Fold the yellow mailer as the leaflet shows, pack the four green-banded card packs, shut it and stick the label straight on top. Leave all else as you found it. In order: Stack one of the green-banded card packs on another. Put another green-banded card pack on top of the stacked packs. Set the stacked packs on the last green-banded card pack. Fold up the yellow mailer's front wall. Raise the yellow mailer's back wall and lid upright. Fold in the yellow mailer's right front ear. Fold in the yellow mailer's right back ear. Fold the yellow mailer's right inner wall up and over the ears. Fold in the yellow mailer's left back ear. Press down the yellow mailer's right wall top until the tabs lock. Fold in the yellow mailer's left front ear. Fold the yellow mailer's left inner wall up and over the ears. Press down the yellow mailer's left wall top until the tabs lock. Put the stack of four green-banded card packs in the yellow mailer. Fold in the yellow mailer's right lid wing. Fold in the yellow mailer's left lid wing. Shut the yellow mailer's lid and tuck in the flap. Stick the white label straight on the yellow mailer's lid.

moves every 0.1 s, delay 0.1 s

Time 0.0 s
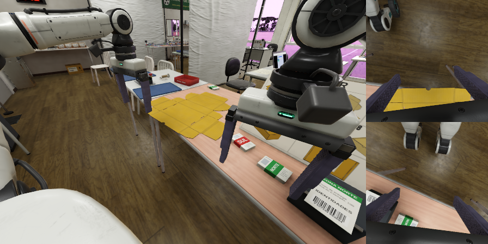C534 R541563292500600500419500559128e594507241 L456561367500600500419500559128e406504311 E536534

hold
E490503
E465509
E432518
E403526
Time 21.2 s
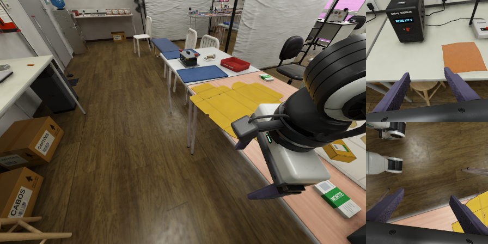C544 R542579289500599516500484599110e602475250 L299576298435567464452500588082e370527250 E500544

B559500500
B563500500
B566500501
B566500501
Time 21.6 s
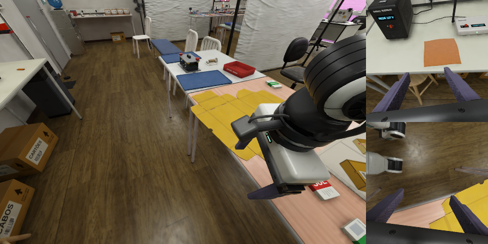C544 R542579289500599516500484599110e602475249 L299576298435567464452500588082e370527248 E500544

B565500500
B563500500
B560500500
B554500500
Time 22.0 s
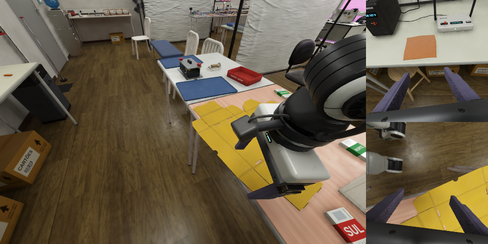C544 R542579288500599516500484599110e602475249 L299576298435567464452500587082e371527249 E500544

B547500500
B539500501
B530500501
B520500500
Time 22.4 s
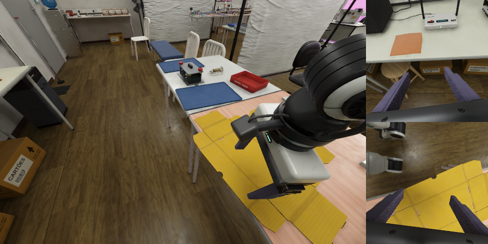C544 R542579288500599515500485599110e602475250 L299576297435567464452500587082e371527250 E500544

B510500500
B502500498
B499500494
B500500489
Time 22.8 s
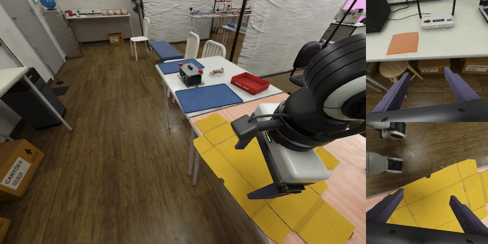C544 R542579288500599515500485599110e602475253 L299576298435567464451500587082e370527252 E500544

B501500483
B502500477
L501499501 B502500472
R501500500 B502500467
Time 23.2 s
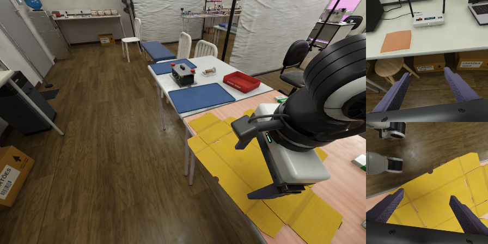C544 R542579288500599516500484599110e602475253 L299576298435567464452500587082e370527251 E500544

L500500501 B502500462
B502500457
B502500452
B502500448
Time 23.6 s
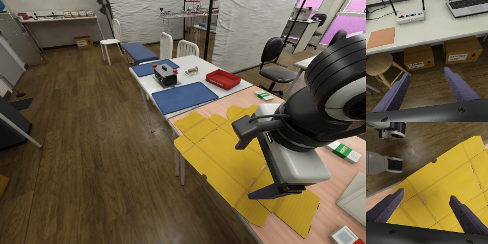C544 R542579288500599516500484599110e602475254 L299576298435567464452500587082e370527250 E500544

L501500500 B503500443
L501500501 B503500439
B503500436
B503500432
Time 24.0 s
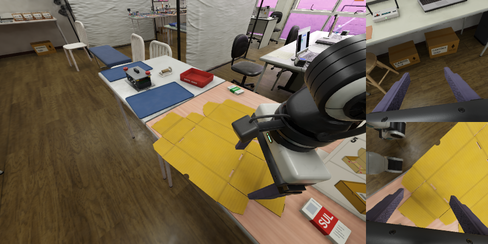C544 R542579288500599516500484599110e601475254 L300576298435567464452500587082e370527249 E500544

B503500429
B503499426
L500500500 B503499423
R501500499 B504500421
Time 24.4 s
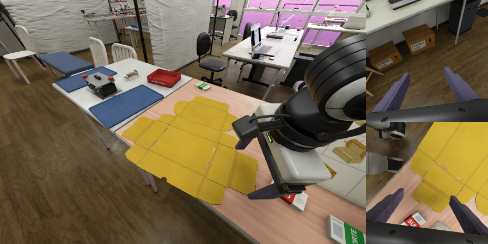C544 R542579288500599516500484599110e601475255 L300576298435567464451500587082e370527249 E500544

B504500420
R500500500 B504500418
B504500417
B504500416
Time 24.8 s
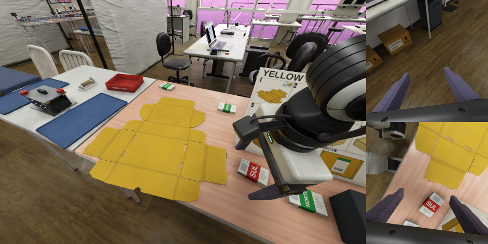C544 R542579288500599516500484599110e601475255 L300576298435567464451500587082e370527248 E500544

B503499416
B503499416
B504500416
L500500501 B504500417
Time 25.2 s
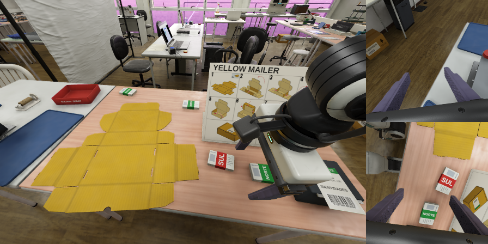C544 R542579288500599516500484599110e601475255 L300576298435567464451500587082e370527249 E500544

L500500501500501500500 B504500418
B504500420
B504500422
L499501500 B503499424
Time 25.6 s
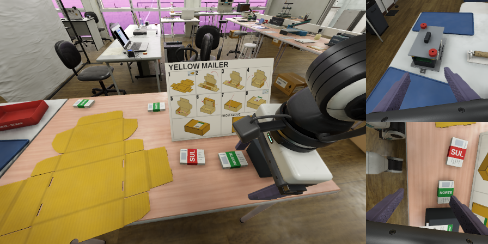C544 R542579288500599516500484599110e601475255 L300576298435567464452501588082e370527249 E500544

B503499426
B503500429
B503500432
B503500436
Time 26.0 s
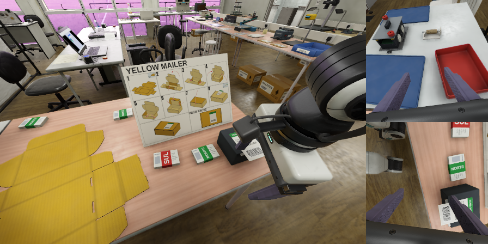C544 R542579288500599516500484599110e602475254 L299576298435567464452501588082e370527249 E500544

R500500500 L500499499 B503500440
B502500444
B502500448
B502500453
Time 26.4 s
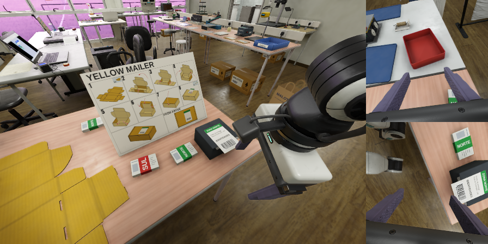C544 R542579288500599516500484599110e602475254 L299576298435567464452501588082e370527250 E500544

L500500500 B502500458
B502500463
L499500499 B502500468
B501500473
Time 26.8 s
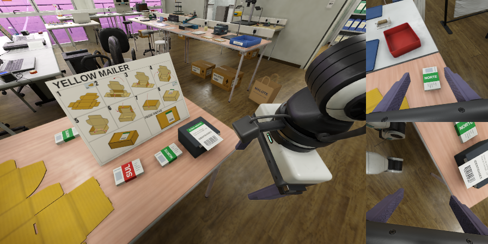C544 R542579288500599516500484599110e602475253 L299576298435567464452501588082e370527251 E500544

R499500500 B501500478
L500500499 B501500484
R499500501 L500501499 B501500490
B500500495
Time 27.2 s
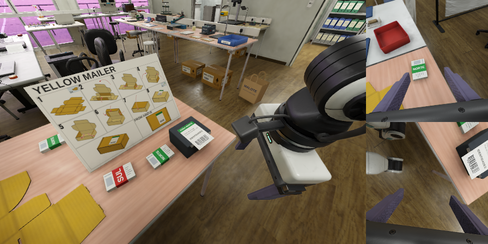C544 R542579288500599516500484599110e602475253 L299576298435567464452501588082e370527252 E500544

L499500499
hold
hold
hold
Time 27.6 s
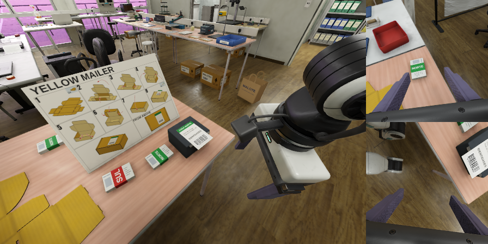C544 R542579289500599516500484599110e602475252 L299576297435567464452500588082e370527252 E500544

E504500
E523500
E554500
E587500
E611500
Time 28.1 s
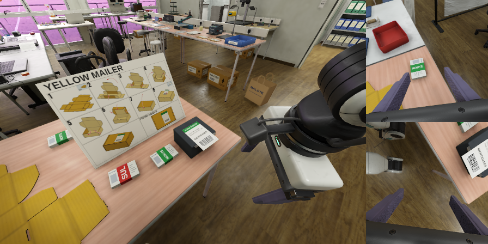C544 R547579285501599516508484598110e604475244 L306576315432567470460500592082e373527263 E505544

E619500
E608500
E581500
hold
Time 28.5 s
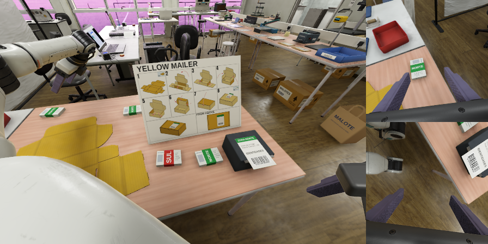C544 R568579257508599513553484583110e599475195 L369576397426567505507500600082e404527319 E533544

hold
hold
hold
hold
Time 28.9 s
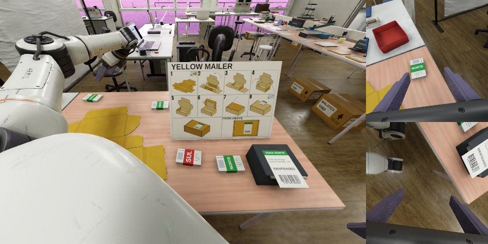C544 R572579247510599512566484574110e593475180 L397576416428567517523500597082e420527334 E542544

hold
hold
L486509497500499500500
L471519493500497500500
L461526491500496500500
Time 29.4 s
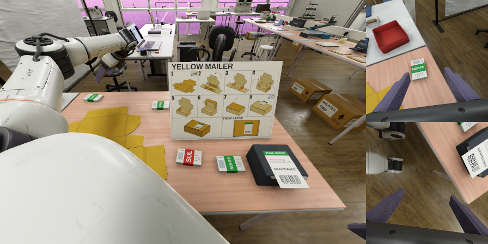C544 R572579246510599512566484574110e592475179 L394578415428567516522500598082e419528334 E542544

L460527491500496500500
L463525492501496500500
L468521493501496500500
L481512496
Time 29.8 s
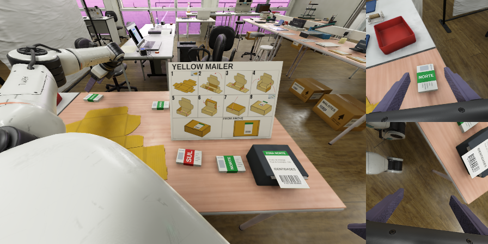C544 R572579246510599512566484574110e593475179 L377590411426567512516500599082e413532331 E542544

hold
hold
hold
hold
L496515500
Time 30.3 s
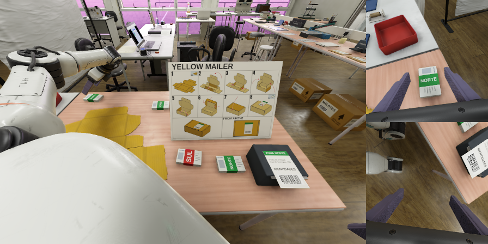C544 R572579246510599512566484574110e593475179 L374592410426567511515500599082e412533330 E542544

L491529501
L490533502
L493528502
L496516501
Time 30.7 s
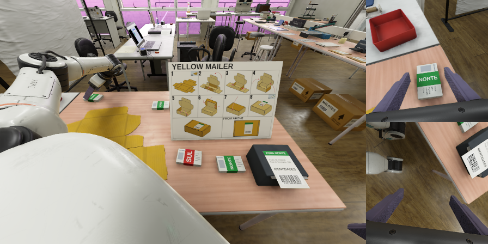C544 R572579246510599512566484574110e593475179 L371601411426567511514500599082e414536331 E542544

L498505500
hold
L500500500500500500472
hold
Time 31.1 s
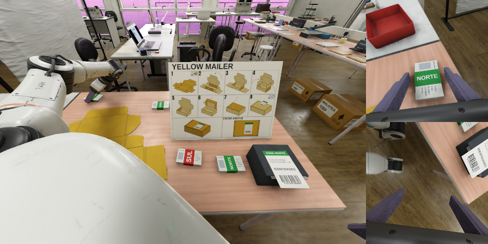C544 R572579246510599512566484574110e593475179 L370606411426567511515500599082e416537332 E542544

hold
hold
hold
hold
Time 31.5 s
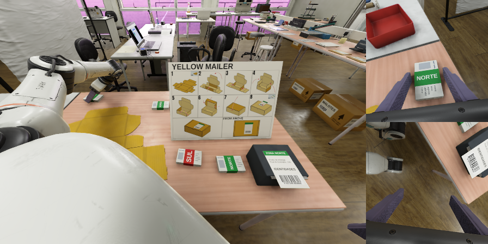C544 R572579246510599512566484574110e593475179 L370606411426567511515500599065e416538332 E542544

hold
hold
L503484500500500500495
L506471500499502499500
L511476499498508498500
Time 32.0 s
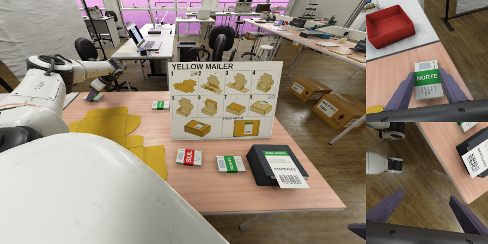C544 R572579246510599512566484574110e593475179 L370603411426567511515500599057e415537332 E542544

L516488500497515497500
L519495500496518497500
L521497500495518497500
L522498501495517497500
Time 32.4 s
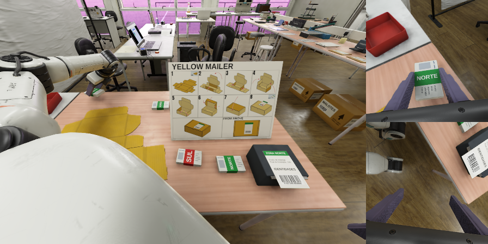C544 R572579246510599512566484574110e593475179 L377596411432570522534503594057e405535325 E542544

L522498501495517496500
L521497500496518496500
L521497500496518496500
L522498500496518497500
